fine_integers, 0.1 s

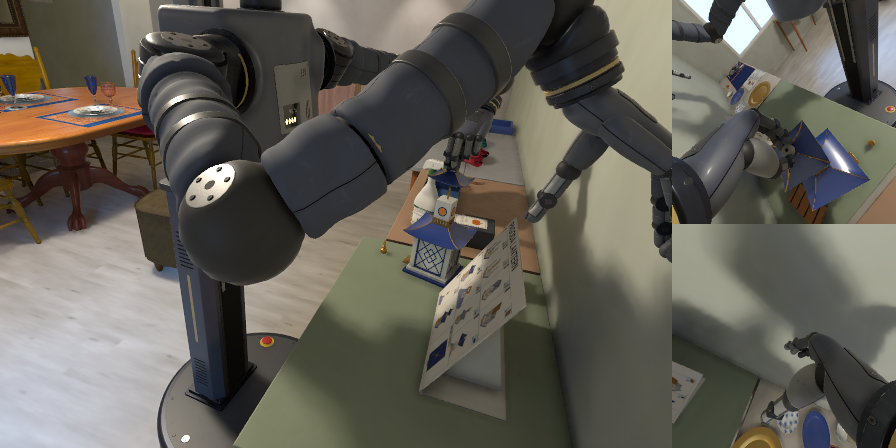R 593 -228 435, 0 0 -100, 100 0 0, 96, tips 15 -12 123, 21 106 124, 4 106 125, -13 107 122, -28 104 102. L 397 295 304, -1 -3 -100, 27 96 -3, 12, tips 15 -33 124, 23 -61 125, 6 -59 125, -10 -43 56, -22 -42 51. Base. Camera 482 -662 607, -33 82 -47, 91 40 6
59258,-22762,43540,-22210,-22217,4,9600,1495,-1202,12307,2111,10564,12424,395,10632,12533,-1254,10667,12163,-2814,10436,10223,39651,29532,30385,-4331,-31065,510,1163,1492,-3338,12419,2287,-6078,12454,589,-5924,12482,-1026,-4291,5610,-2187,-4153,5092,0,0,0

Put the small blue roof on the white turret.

59256,-22782,43528,-22212,-22216,1,9600,1492,-1200,12307,2112,10562,12425,393,10631,12533,-1256,10666,12164,-2815,10434,10224,39606,29573,30149,-3577,-31410,438,5,1692,-4688,11969,2162,-5282,12169,585,-5577,12329,-1062,-4240,5582,-2145,-4153,5083,-1,1,1
